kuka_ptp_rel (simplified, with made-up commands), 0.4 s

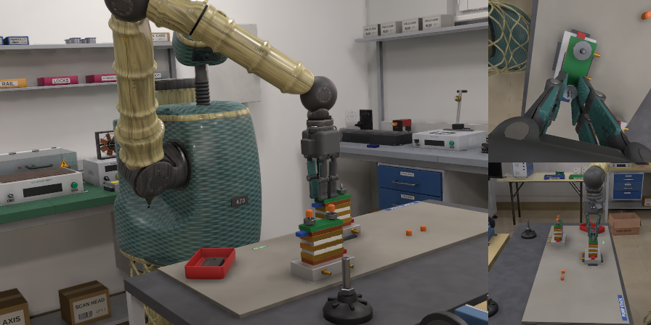R joints 153 18 44 122 -38 -55 158, 541 -5 130, 0 1 -100, 99 -11 0, 18. Torso joints 407. Camera 1482 -972 410, -78 61 -15, 62 78 -6

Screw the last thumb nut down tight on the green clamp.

PTP_REL {A1 0.10, A2 -0.08, A3 -0.06, A4 0.02, A5 0.09, A6 0.03, A7 0.22}
GRIP(35.7)
